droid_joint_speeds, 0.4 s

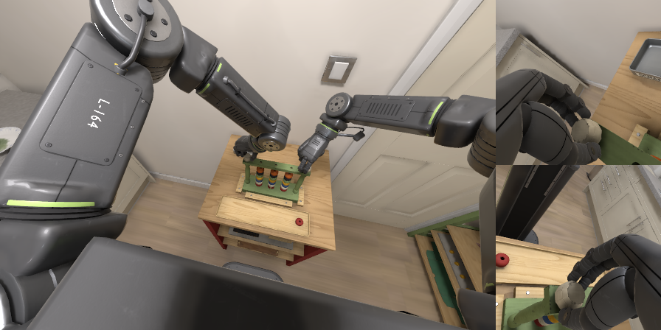R joints 101 26 -124 78 145 -75 -114, 483 -114 1010, 0 -1 -100, -81 58 0, 25, tips 10 20 105, 20 58 105, 5 57 106, -8 35 47, -18 35 42. L joints 117 4 -137 104 91 -75 152, 487 94 1011, 0 0 -100, -47 -88 0, 25, tips 13 -19 105, 20 -56 106, 4 -57 105, -9 -36 47, -18 -35 42. Torso joints 807. Base. Head 12 54. Camera 127 16 1467, 57 12 -81, 21 -98 0

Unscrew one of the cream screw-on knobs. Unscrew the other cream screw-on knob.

[0.09, 0.61, 0.04, 0.82, -0.59, 1.30, 2.01, 0.54, 0.002, -0.012, 0.000, 0.000, 0.014, 0.001, 0.000, 0.021, -0.001, 0.000, -0.002, 0.008, -0.001, -0.002, 0.010, -0.08, 0.75, 0.07, 0.59, -1.43, 0.53, -1.22, 0.55, 0.000, 0.013, 0.001, 0.000, -0.017, 0.000, 0.000, -0.015, 0.000, 0.000, 0.002, 0.007, -0.001, 0.003, 0.008, -0.001, 0.000, 0.000, 0.000, 0.00, 0.00]
